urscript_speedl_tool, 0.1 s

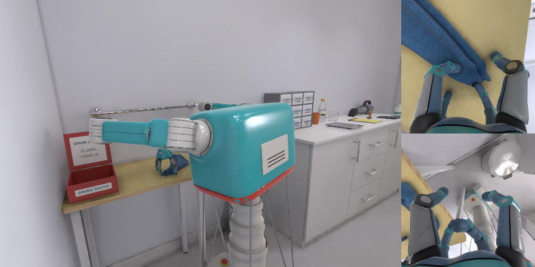R 21 321 1199, 0 100 0, 74 0 -67, 22, tips 0 -53 124, 41 0 123, 0 -17 79, -41 0 123. L -192 404 953, 1 100 3, 86 0 -52, 102, tips 0 58 123, 28 0 123, 0 -58 123, -28 0 123. Base. Camera 418, -1 22 98, 100 4 0

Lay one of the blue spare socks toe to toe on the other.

speedl(in_tool([0.000, 0.000, 0.000, 0.00, 0.00, 0.00]), a=5) # right
rq_move(210) # right
set_thumb([0.000, 0.000, 0.000]) # right
set_index([0.000, 0.000, 0.000]) # right
set_middle([0.000, 0.000, 0.000]) # right
set_ring([0.000, 0.000, 0.000]) # right
speedl(in_tool([0.000, 0.000, 0.000, 0.00, 0.00, 0.00]), a=5) # left
rq_move(48) # left
set_thumb([0.000, 0.000, 0.000]) # left
set_index([-0.034, 0.000, -0.024]) # left
set_middle([0.000, 0.000, 0.000]) # left
set_ring([0.034, 0.000, -0.024]) # left
set_base([0.000, 0.000, 0.00])
